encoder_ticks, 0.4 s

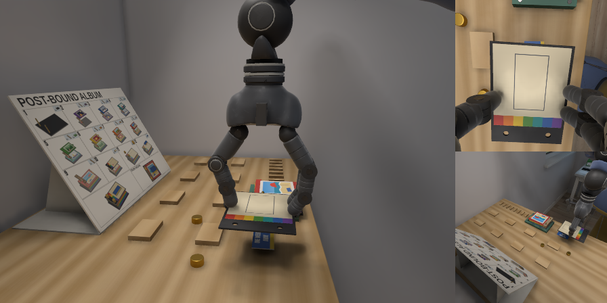R joints 122 29 -110 135 -67 17 -5, 522 -70 108, 0 1 -100, -95 -32 0, 78, tips 0 -50 177, 15 51 178, -15 51 178. Torso joints 594. Base. Camera 347 365 295, 46 -85 -23, -88 -48 -1
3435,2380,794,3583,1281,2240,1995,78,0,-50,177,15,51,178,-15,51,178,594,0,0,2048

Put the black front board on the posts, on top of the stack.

3459,2498,740,3584,1250,2237,1855,64,0,-42,176,15,44,178,-15,43,178,595,0,0,2048
